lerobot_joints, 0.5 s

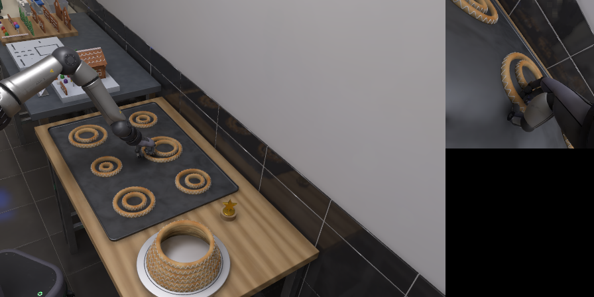R joints 111 13 -33 95 -37 25 58, 472 -441 1, 0 0 -100, 82 -57 0, 5, tips 15 26 90, 16 51 91, 6 36 61, -8 34 54. Torso joints 774. Base. Camera -652 -1095 1022, 77 23 -60, 35 -93 9
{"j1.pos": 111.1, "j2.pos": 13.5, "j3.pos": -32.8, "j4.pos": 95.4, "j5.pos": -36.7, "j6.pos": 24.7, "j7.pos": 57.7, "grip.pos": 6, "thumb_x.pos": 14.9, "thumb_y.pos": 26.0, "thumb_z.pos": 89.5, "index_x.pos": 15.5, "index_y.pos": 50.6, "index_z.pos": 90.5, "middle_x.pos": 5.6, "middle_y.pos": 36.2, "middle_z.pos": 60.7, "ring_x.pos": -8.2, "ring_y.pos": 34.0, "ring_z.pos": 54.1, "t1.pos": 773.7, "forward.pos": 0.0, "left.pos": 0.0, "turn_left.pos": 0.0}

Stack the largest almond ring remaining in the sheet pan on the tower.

{"j1.pos": 118.1, "j2.pos": 13.7, "j3.pos": -33.5, "j4.pos": 98.9, "j5.pos": -40.8, "j6.pos": 22.3, "j7.pos": 58.0, "grip.pos": 0, "thumb_x.pos": 16.5, "thumb_y.pos": 37.6, "thumb_z.pos": 85.6, "index_x.pos": 17.8, "index_y.pos": 39.4, "index_z.pos": 85.5, "middle_x.pos": 5.6, "middle_y.pos": 36.3, "middle_z.pos": 54.8, "ring_x.pos": -8.2, "ring_y.pos": 34.0, "ring_z.pos": 50.9, "t1.pos": 773.8, "forward.pos": -0.1, "left.pos": -0.1, "turn_left.pos": 0.0}
